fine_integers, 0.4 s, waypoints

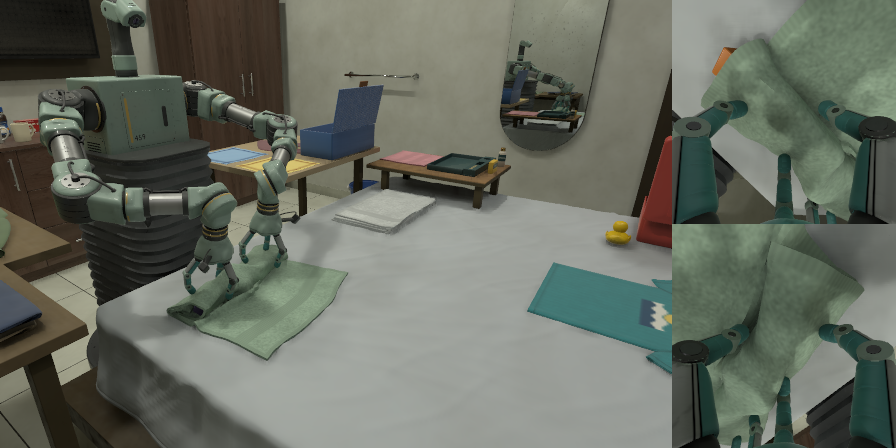R 499 -160 48, -19 0 -98, -98 -4 19, 86, tips 0 -52 146, 45 26 146, -43 24 147. L 494 34 50, -19 0 -98, 98 3 -19, 88, tips 0 52 146, 46 -27 146, -45 -25 147. Base. Camera 1279 -788 597, -50 78 -37, 84 54 0
49898,-16034,4843,21627,-20871,-2049,8637,0,-5207,14645,4515,2579,14616,-4302,2447,14703,49352,3398,5026,-20907,-21546,1990,8825,0,5155,14643,4558,-2745,14626,-4494,-2540,14665,0,0,0

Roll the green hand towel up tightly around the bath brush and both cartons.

55557,-15880,5624,22223,-21662,-584,8663,0,-5184,14668,4489,2627,14642,-4434,1997,14620,54618,3575,5389,-21642,-22248,556,7653,0,5184,14644,4451,-2505,14710,-4538,-2552,14666,-6,1,1
